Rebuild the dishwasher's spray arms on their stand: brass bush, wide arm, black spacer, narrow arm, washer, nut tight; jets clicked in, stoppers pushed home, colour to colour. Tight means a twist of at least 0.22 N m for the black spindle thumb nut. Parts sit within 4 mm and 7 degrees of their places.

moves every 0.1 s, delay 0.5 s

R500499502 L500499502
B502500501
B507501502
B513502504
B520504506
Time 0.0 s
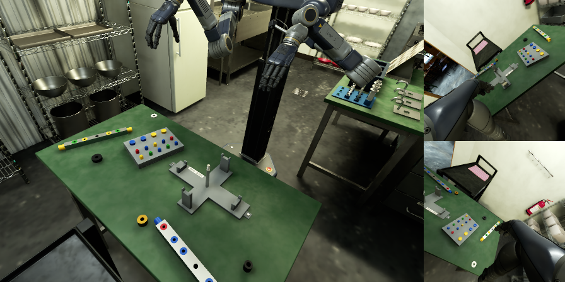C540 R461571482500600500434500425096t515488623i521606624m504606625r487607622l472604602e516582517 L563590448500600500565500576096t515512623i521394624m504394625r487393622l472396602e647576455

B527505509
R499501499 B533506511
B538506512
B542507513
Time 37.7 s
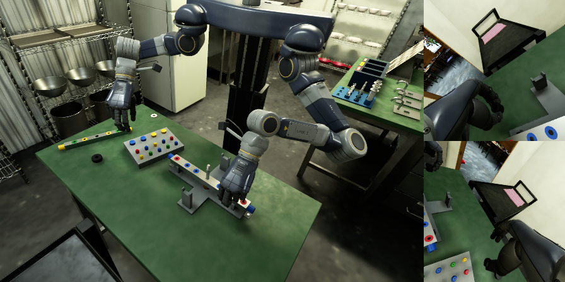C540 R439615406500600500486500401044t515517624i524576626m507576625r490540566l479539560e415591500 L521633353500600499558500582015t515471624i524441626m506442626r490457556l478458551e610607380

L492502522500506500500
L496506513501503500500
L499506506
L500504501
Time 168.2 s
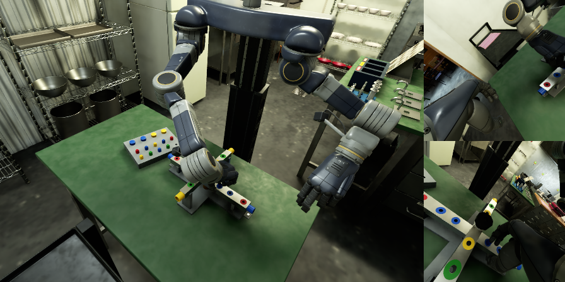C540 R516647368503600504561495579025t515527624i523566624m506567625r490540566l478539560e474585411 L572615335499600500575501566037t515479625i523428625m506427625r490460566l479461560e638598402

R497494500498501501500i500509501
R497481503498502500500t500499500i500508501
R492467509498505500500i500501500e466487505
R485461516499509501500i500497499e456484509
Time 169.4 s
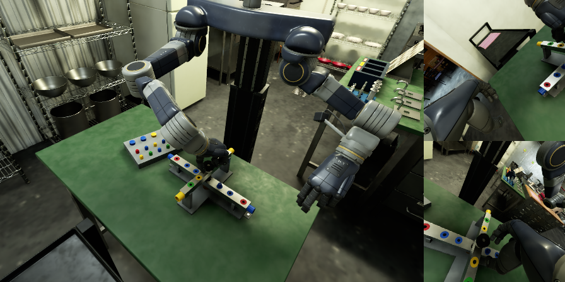C540 R505629377502600501579498562034t515522624i523571625m506571625r490540566l478539560e442581423 L571615335499600500575500566037t515479625i523428625m506427625r490460566l479461560e638598402

R471509527501518500500e475508547
R472510527500518500500e479509549
R471511527500518501500e483509551
R472511528500518501500e488509552
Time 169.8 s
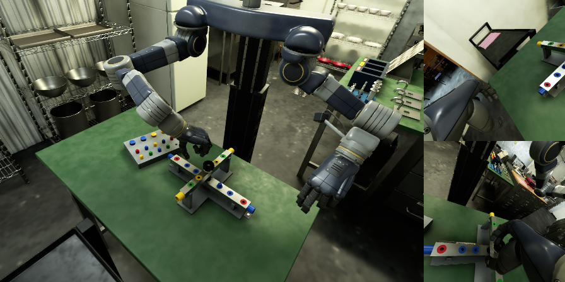C540 R492629389502600500593498537034t515522624i523571625m506571625r490540566l478539560e424585442 L572615335499600500575500566037t515479625i523428625m506427625r490460566l479461560e638598402

R472510527500518501500e492507553
R472510527500518500500e497506553
R473511525500517500500
R475512523500516501500
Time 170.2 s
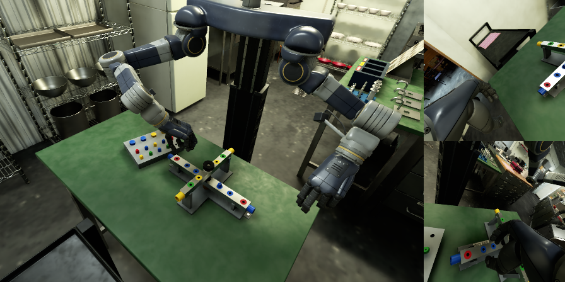C540 R481633399502600500599498513034t515522624i523571625m506571625r490540566l478539560e416587458 L571615335499600500575500566037t515479625i523428625m506427625r490460566l479461560e638598402

R478511520501513501500
R483509516501511500500
R490510511500507500500
R494511506500503501500e503501509
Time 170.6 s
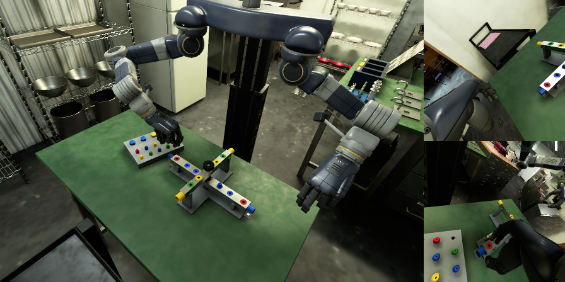C540 R467639412501600499598499481034t515522624i523571625m506571625r490540566l478539560e413592488 L571615335499600500575500566037t515479625i523428625m506427625r490460566l479461560e638598402

R497508503
R499505501500500500500
hold
R501500501
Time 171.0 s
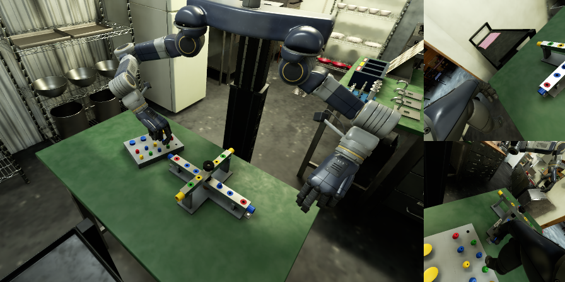C540 R459643420500600500593499463034t515522624i523571625m506571625r490540566l478539560e417595503 L571615335499600500575500566037t515479625i523428625m506427625r490460566l479461560e638598402

hold
hold
hold
R500500501
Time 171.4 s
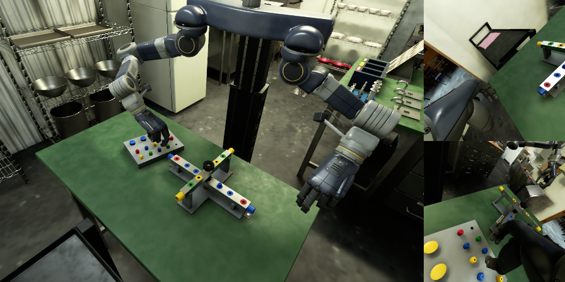C540 R457647421500600500592500461034t515522624i523571625m506571625r490540566l478539560e417595503 L571615335499600500575500566037t515479625i523428625m506427625r490460566l479461560e638598402

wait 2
R500500500
hold
R501500501
hold
R500501501t500503500i500496500m500496500
R500508501t500504500i500495500m500495500
R500515501t500504500i500495500m500495500
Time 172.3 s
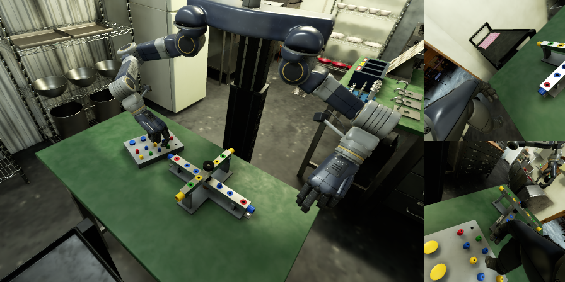C540 R457647421500600500592500461034t515522624i523571625m506571625r490540566l478539560e417595503 L571615335499600500575500566037t515479625i523428625m506427625r490460566l479461560e638598402

R500517501t500504500i500495500m500495500
R500515500t500503500i500495500m500495500
R500511501t500504500i500494500m500495500
R500507501t500504500i500494500m500495500
R500503501t500504500i500494500m500495500
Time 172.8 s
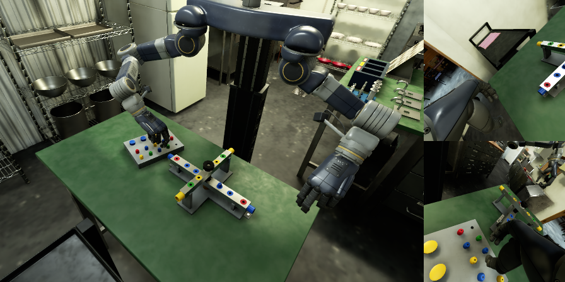C540 R458650421500600500592500461027t515525624i523567626m506567625r490540566l478539560e418597503 L571615335499600500575500566037t515479625i523428625m506427625r490460566l479461560e638598402

Rt500504500i500494500m500495500
Rt500504501i500494500m500497500
Rt500502500i500499499m500500499
Rt501508498i499495498m500495498r500500499l501500499
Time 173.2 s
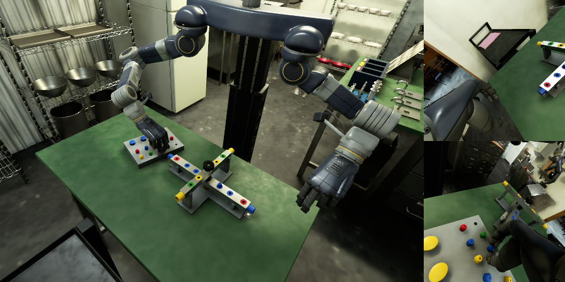C540 R458656421500600500592500461016t515530624i523561626m506561625r490540566l478539560e419600503 L571615335499600500575500566037t515479625i523428625m506427625r490460566l479461560e638598402

Rt502515494i498492496m500491496r500500497l501500497
Rt502515494i498491497
Rt501515495i498490497m499490496r500500497l501500497
Rr500500497l501501497
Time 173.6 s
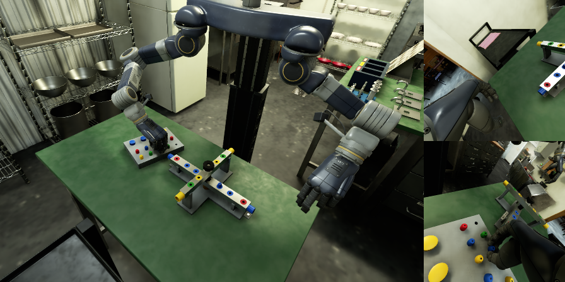C540 R458656421500600500592500461008t515533625i524556626m506557626r490540566l478539560e419600503 L571615335499600500575500566037t515479625i523428625m506427625r490460566l479461560e638598402

hold
Rr500500497l500500498
R500497501l500500498
R500494501r500501497l500500498
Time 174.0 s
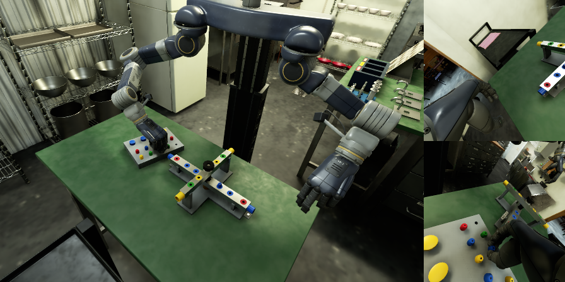C540 R458656421500600500592500461006t515535624i524555626m507557626r490540563l479539557e419600503 L571615335499600500575500566037t515479625i523428625m506427625r490460566l479461560e638598402

R500488501500501500500e496492498
R502482499501503500500e495491498
R507482496501507499500t502516495r499501498l500501499e496493498
R510485493501512498500
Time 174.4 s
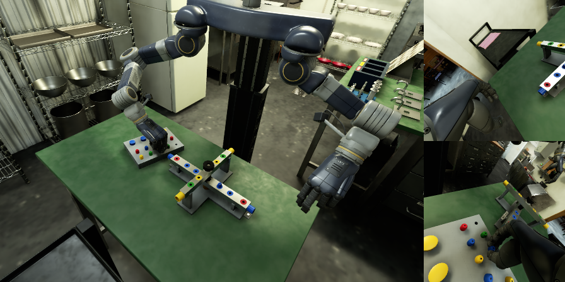C540 R458656421500600500592500461005t515535624i524554626m506556626r490540560l479539554e419600503 L571615335499600500575500566037t515479625i523428625m506427625r490460566l479461560e638598402

R512487491501515497500
R514489490502516497500r500502499l500501499
R515492490502517497500
R515493490501518497500
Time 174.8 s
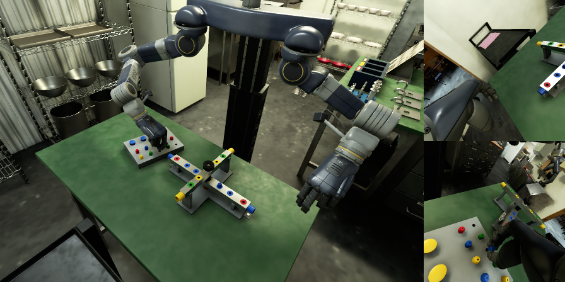C540 R458651421500600500591500459005t515534624i524554626m506555626r490541558l479540552e418597503 L571615335499600500575500566037t515479625i523428625m506427625r490460566l479461560e638598402

R515494490501518497500
R515495490501517497500e498500493
R515496490501518497500
R515496490500518497500
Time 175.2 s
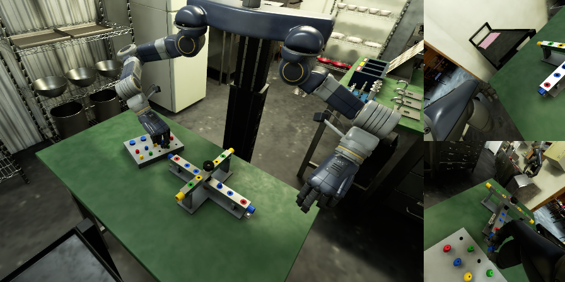C540 R464645416504600503579498438005t515534624i524554626m506555626r490543556l478541551e417596502 L571615335499600500575500566037t515479625i523428625m506427625r490460566l479461560e638598402

R515496490500518497500
R515497490500518497500
R515498490500518496500
R515499490500518496500
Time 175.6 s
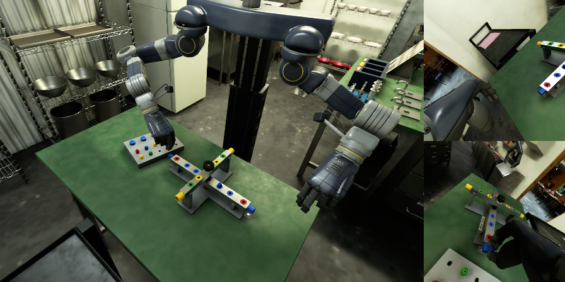C540 R471643411509600503559497419005t515534624i524554626m506555626r490543556l478541551e417597499 L571615335499600500575500566037t515479625i523428625m506427625r490460566l479461560e638598402

R514499490499518497500
R514499490499518497500
R515500491499518497500
R515500491499518497500
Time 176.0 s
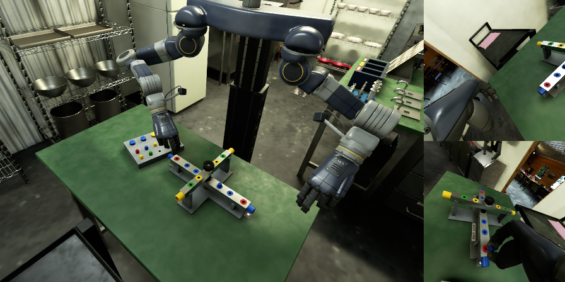C540 R478641406515599500535495406005t515534624i524554626m506555626r490543556l478541551e419603495 L571615335499600500575500566037t515479625i523428625m506427625r490460566l479461560e638598402

R515500490499518497500
R514501490498518498500
R514503491498517498500
R513503492498515498500
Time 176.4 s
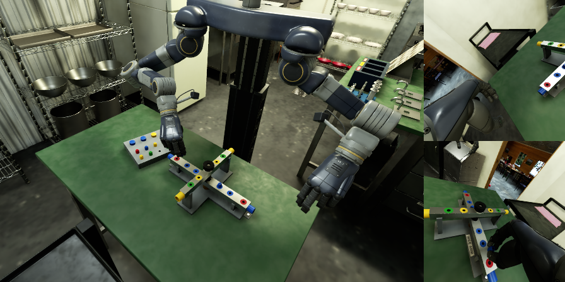C540 R484641401519598495511493401005t515534624i524554626m506555626r490543556l478541551e423612490 L571615335499600500575500566037t515479625i523428625m506427625r490460566l479461560e638598402

R510503493498513499500
R508504495499511499500t503516495
R506505497499507499500
R503507499499503500500
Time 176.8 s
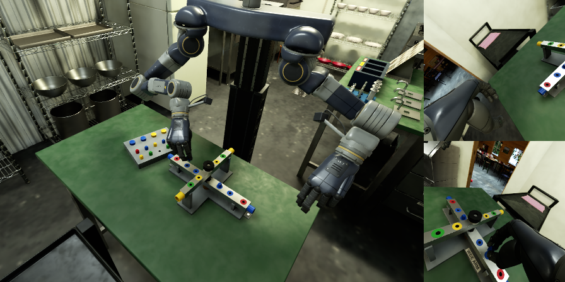C540 R490641396521597488483491402005t515534624i524554626m506555626r490543556l478541551e433624482 L571615335499600500575500566037t515479625i523428625m506427625r490460566l479461560e638598402

R501507501499501500500
R500504501
R499502501
hold
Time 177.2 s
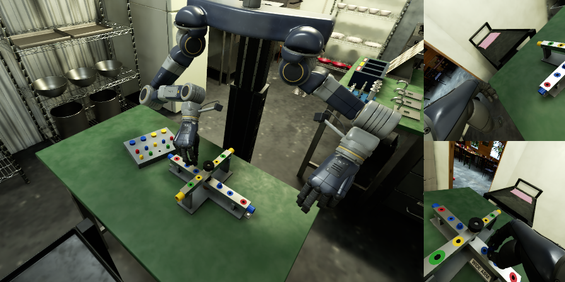C540 R496643392520596481462490408005t515534624i524554626m506555626r490543556l478541551e444631476 L572615335499600500575500566037t515479625i523428625m506427625r490460566l479461560e638598402

hold
hold
hold
hold
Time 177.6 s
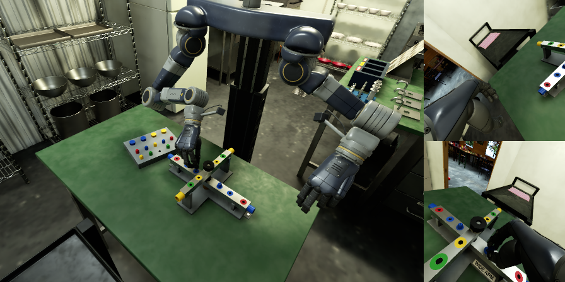C540 R496646391520596480460489409005t515534624i524554626m506555626r490543556l478541551e445632477 L571615335499600500575500566037t515479625i523428625m506427625r490460566l479461560e638598402

hold
R499499502
hold
R500499501
R500499501
hold
R500501500
R500502499
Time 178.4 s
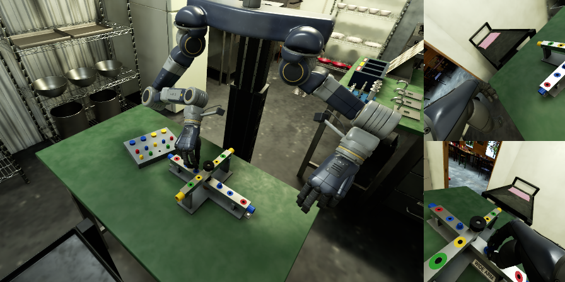C540 R496646391520596480460489409005t515534624i524554626m506555626r490543556l478541551e445632477 L572615335499600500575500566037t515479625i523428625m506427625r490460566l479461560e638598402

R500503499
R499504500
R498503502501500500500
R498501503502500502500
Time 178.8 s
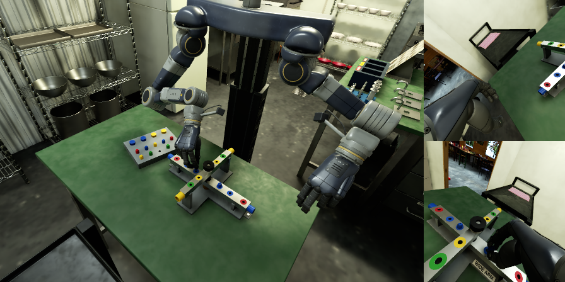C540 R496646391520596480460489409005t515534624i524554626m506555626r490543556l478541551e445632477 L572615335499600500575500566037t515479625i523428625m506427625r490460566l479461560e638598402

R500500501505500507500e503498480
R503501498508500512500
R505502497510500513500
R505502497510500512500t502518493i497491496
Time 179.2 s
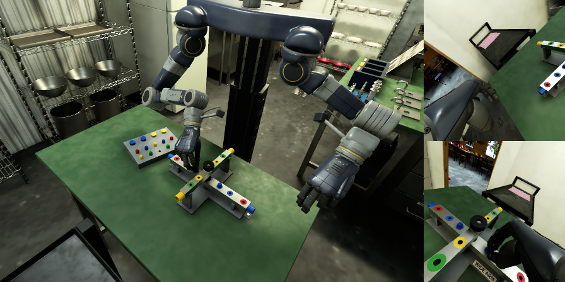C540 R496648391520596481460490409005t515534624i524554626m506555626r490543556l478541551e445632477 L572615335499600500575500566037t515479625i523428625m506427625r490460566l479461560e638598402

R503500499506500508500t502517494m500493496
R501499501
Rm500492496
hold
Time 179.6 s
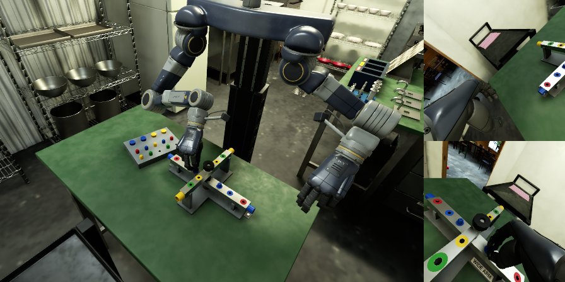C540 R496648390508599489461493408005t516534624i524554626m506555626r490543556l478541551e446631469 L572615335499600500575500566037t515479625i523428625m506427625r490460566l479461560e638598402

Rt501512496i499493497m500494497
R500501501t500504499i500498499m500498499
R500502501t500499500i500501500m500501500
Rt500498500i499502500m500502500
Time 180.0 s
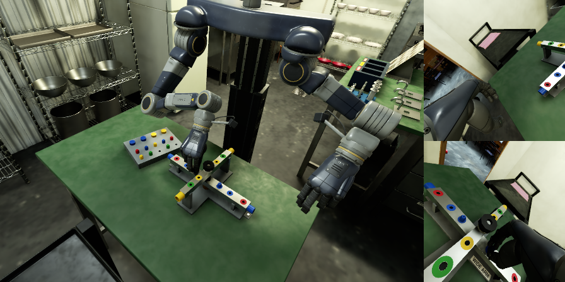C540 R497649390498600497461497408005t516535624i524555626m506555625r490543556l478541551e449629458 L571615335499600500575500566037t515479625i523428625m506427625r490460566l479461560e638598402

Rt500497500i500503500m500503500
Rt500496500i500504500m500504500
Rt500493500i500511500m499510500r500498504l500499503
R500493501t500496500i499509500m500508500r500499503
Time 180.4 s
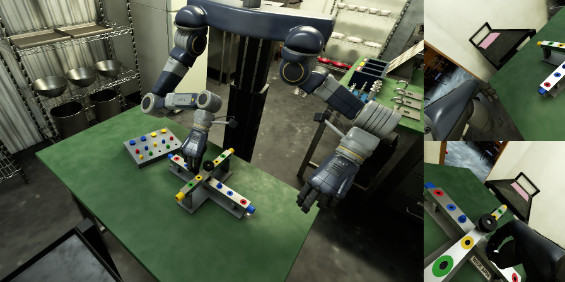C540 R497649390498600497461497408007t516534624i524556626m507556626r490543556l478541551e449629458 L572615335499600500575500566037t515479625i523428625m506427625r490460566l479461560e638598402

R500487502r500498506l501498506
R500488507i500501500m500501500r500499504l501499503
R499493512r500500504
R499497515r500500502l500500502
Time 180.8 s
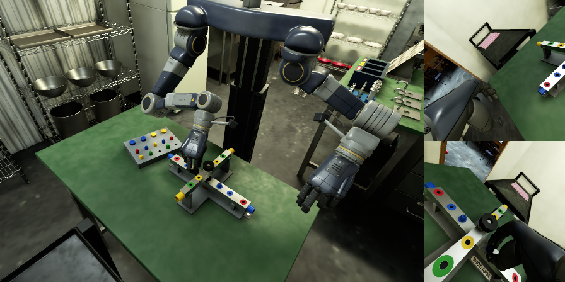C540 R497649390498600497461497408018t515529624i524561626m506562626r490543557l478541551e449629458 L572615335499600500575500566037t515479625i523428625m506427625r490460566l479461560e638598402

R500499514r500500502e498501506
R500501509r500500502e498500503
R500503504r500500502l500500502
R500504501r500499501
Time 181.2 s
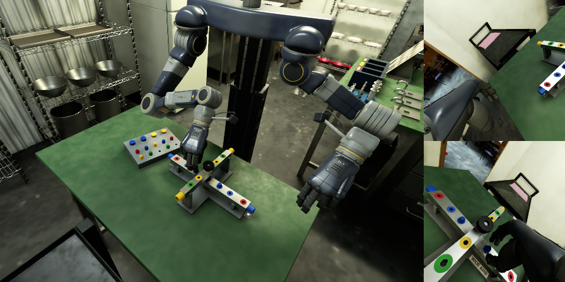C540 R497645391498600497461497408025t515527624i523567626m506567626r490541562l479539556e449629456 L572615335499600500575500566037t515479625i523428625m506427625r490460566l479461560e638598402

R499505501r500499501
R500505502
R500506503l501500500
R500509503
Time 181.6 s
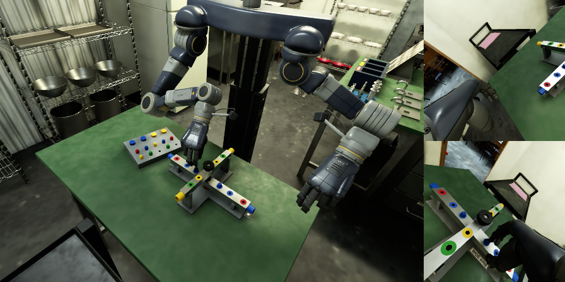C540 R497645396498600497462496408025t515527624i524567626m506567626r490541565l478539558e449630459 L572615335499600500575500566037t515479625i523428625m506427625r490460566l479461560e638598402

R501511504
R501512504
R501514504
hold
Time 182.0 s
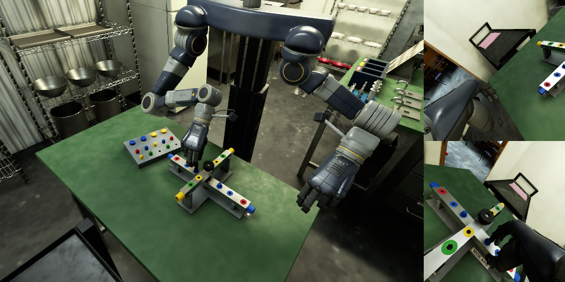C540 R497646396498600496461495408025t515527624i524566625m506567626r490540566l478539559e449630461 L572615335499600500575501566037t515479625i523428625m506427625r490460566l479461560e638598402

Ri501502501
hold
Ri501502502
R501514504
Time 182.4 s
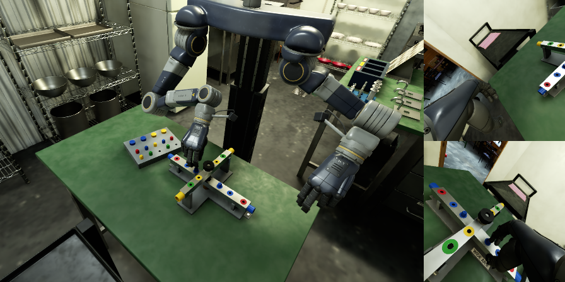C540 R498647396498600493461493408025t515527624i523566625m506567626r490540566l479539559e448631462 L572615335499600500575501566037t515479625i523428625m506427625r490460566l479461560e638598402

R500515504
R500517504i501503502
hold
Ri500503502
R501517504i500503502
hold
